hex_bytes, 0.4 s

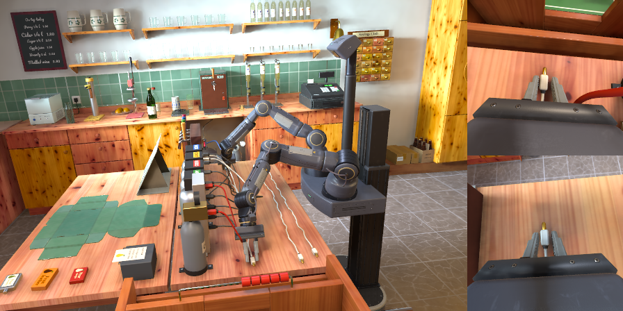R -90 807 2069, -7 82 57, 99 0 13, 25. L 28 804 1106, 6 82 -57, -99 0 -11, 25. Base. Camera 823, -2 33 94, 100 5 0

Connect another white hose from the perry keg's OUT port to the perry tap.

8057FB7F5800800800FF77FF8007F7800800800FF6800800800
